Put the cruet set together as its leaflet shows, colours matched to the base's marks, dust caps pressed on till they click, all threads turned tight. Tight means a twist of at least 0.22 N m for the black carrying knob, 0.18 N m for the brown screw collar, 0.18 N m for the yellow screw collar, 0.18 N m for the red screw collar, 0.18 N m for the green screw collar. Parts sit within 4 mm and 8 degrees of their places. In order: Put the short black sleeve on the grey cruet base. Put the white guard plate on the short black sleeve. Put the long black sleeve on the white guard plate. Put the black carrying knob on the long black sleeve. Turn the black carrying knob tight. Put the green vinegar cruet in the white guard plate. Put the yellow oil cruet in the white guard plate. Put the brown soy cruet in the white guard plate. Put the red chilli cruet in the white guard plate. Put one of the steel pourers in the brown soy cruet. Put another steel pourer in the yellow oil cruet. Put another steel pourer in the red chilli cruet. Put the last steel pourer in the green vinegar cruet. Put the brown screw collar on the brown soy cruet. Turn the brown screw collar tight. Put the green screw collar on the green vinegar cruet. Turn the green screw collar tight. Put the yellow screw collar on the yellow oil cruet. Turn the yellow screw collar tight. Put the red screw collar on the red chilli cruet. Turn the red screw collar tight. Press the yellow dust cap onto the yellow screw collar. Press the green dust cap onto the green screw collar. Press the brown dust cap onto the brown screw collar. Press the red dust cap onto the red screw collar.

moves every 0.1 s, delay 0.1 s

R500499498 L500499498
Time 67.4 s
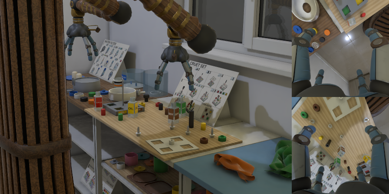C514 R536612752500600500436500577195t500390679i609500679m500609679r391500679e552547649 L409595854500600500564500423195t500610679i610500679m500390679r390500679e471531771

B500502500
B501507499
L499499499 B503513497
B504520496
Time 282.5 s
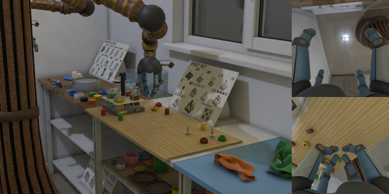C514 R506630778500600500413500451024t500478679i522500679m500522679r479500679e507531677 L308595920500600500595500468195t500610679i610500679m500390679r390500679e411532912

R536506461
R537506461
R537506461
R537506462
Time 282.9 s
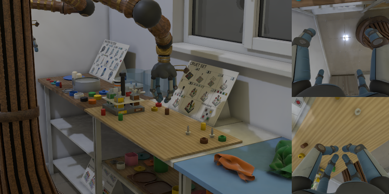C514 R525633758500600500413500451024t500478679i522500679m500522679r479500679e503525665 L308595920500600500595500468195t500610679i610500679m500390679r390500679e411532912

R536508462
R535510462
R534513464
R530517468
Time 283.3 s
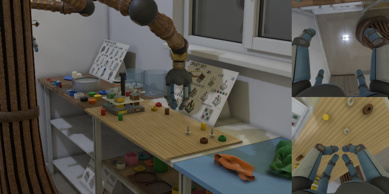C514 R541637742499600500413500451024t500478679i522500679m500522679r479500679e499522658 L308595920500600500595500468195t500610679i610500679m500390679r390500679e411532912

R523522476
R514523484
R506520493
R501514498
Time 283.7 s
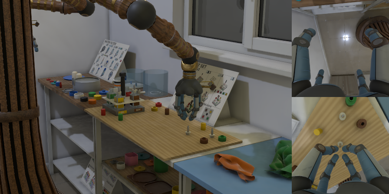C514 R551647732499600500413499451024t500478679i522500679m500522679r479500679e497526658 L309595920500600500595500468195t500610679i610500679m500390679r390500679e411532912

R498508500
hold
hold
hold
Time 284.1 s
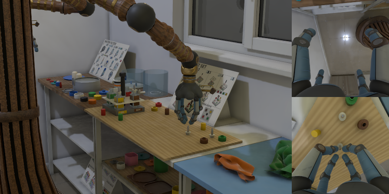C514 R551651732500600500413500451024t500478679i522500679m500522679r479500679e497528659 L308595920500600500595500468195t500610679i610500679m500390679r390500679e411532912

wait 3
R499499501
R499499502
hold
hold
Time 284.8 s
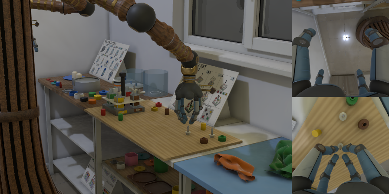C514 R551650733500600500413500451024t500478679i522500679m500522679r479500679e497528659 L308595920500600500595500468195t500610679i610500679m500390679r390500679e411532912

hold
R499504499
R499510499
R499517499
R499520499
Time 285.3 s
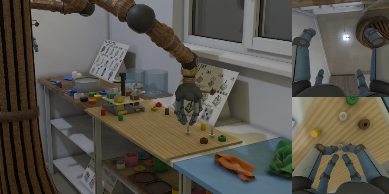C514 R550653733500600500413500451024t500478679i522500679m500522679r479500679e497530660 L308595920500600500595500468195t500610679i610500679m500390679r390500679e411532912

R499516500
R499510500
R499505500
hold
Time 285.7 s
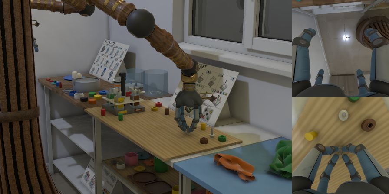C514 R551660732500600500413500451024t500478679i522500679m500522679r479500679e496534662 L309595920500600500595500468195t500610679i610500679m500390679r390500679e411532912

hold
Rt500503500i497500500m500497500r503500500
Rt500505500i495500500m500494500r505500500
Rt500505500i494500500r505500500
Rt500505500i494500500m500494500r506500500
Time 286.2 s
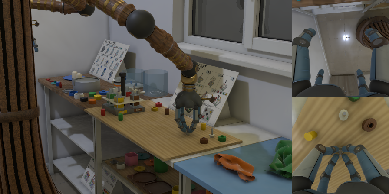C514 R551661733500600500413500451020t500480679i520500679m500520679r480500679e496535662 L308595920500600500595500468195t500610679i610500679m500390679r390500679e411532912

Rt500505500i494500500m500494500r506500500
Rt500505500i494500500m500494500r506500500
Rt500505500i493500499m500493499r506500499
Rt500502499i496500498m500496498r503500498
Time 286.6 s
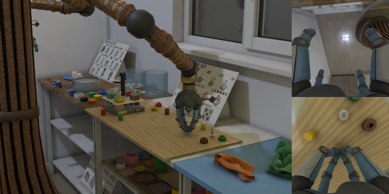C514 R551661733500600500413500451008t500486679i514500680m500514680r486500680e496534662 L308595920500600500595500468195t500610679i610500679m500390679r390500679e411532912

Rt500505496i491500494m500491494r508500494
Rt500508494i487500491m500486491r513500492
Rt500509495i485500491m500485491r514500492
Rt500509495i486501492
